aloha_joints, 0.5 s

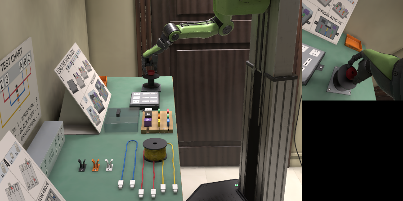R joints -24 30 121 -68 49, 352 -317 893, -1 0 -100, 87 -49 0, 9, tips -5 29 124, 34 63 126, 6 44 69, -10 41 62. Torso joints 835. Base. Camera 792 1608 1527, -21 -91 -37, -97 23 -2
[-0.419, 0.521, 2.121, -1.194, 0.853, 0.10, -0.005, 0.029, 0.124, 0.034, 0.063, 0.126, 0.006, 0.044, 0.069, -0.010, 0.041, 0.062, 0.835, 0.000, 0.000, 0.000]

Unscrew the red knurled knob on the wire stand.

[-0.419, 0.521, 2.120, -1.192, 0.852, 0.24, 0.017, 0.021, 0.125, 0.014, 0.073, 0.126, 0.006, 0.044, 0.070, -0.010, 0.041, 0.063, 0.835, 0.000, 0.000, 0.000]
